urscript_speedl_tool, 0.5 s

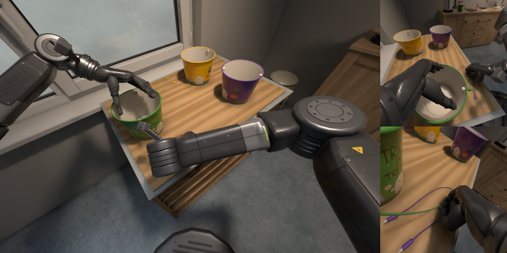R -41 453 251, -18 97 16, 66 0 75, 0, tips 17 38 105, 19 54 109, 7 45 63, -10 42 56, -22 41 51. L -188 298 342, 38 82 -44, -75 -1 -66, 96, tips 15 13 123, 21 -105 125, 4 -107 125, -13 -107 121, -28 -105 102. Base. Head 9 34. Camera 460, -3 78 62, 100 4 0

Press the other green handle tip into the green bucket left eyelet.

speedl(in_tool([0.000, 0.000, 0.000, 0.00, 0.00, 0.00]), a=5) # right
rq_move(255) # right
set_thumb([0.000, 0.000, 0.000]) # right
set_index([0.000, 0.000, 0.000]) # right
set_middle([0.000, 0.000, 0.000]) # right
set_ring([0.000, 0.000, 0.000]) # right
set_little([0.000, 0.000, 0.000]) # right
speedl(in_tool([0.001, -0.021, 0.000, 0.67, -0.02, -0.96]), a=5) # left
rq_move(0) # left
set_thumb([0.000, 0.000, 0.000]) # left
set_index([0.000, 0.000, 0.000]) # left
set_middle([0.000, 0.000, 0.000]) # left
set_ring([0.000, 0.000, 0.000]) # left
set_little([0.000, 0.000, 0.000]) # left
set_base([0.000, 0.000, 0.000])
set_head([0.00, 0.00])
